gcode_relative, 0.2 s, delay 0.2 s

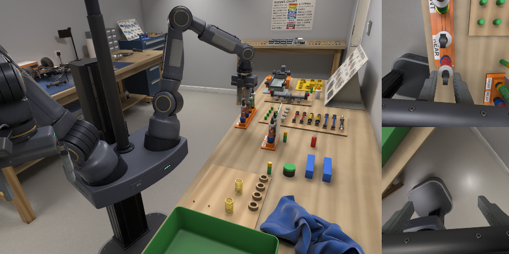R 310 -378 255, 0 1 -100, -39 -92 -1, 110. L 232 522 140, -1 0 -100, 99 17 -1, 27. Base. Camera 854 -449 589, -64 62 -45, 72 69 -7

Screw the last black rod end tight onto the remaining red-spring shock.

T2 G91 G1 X0.0 Y0.0 Z0.0 A0.0 B0.0 C0.0 S2.7
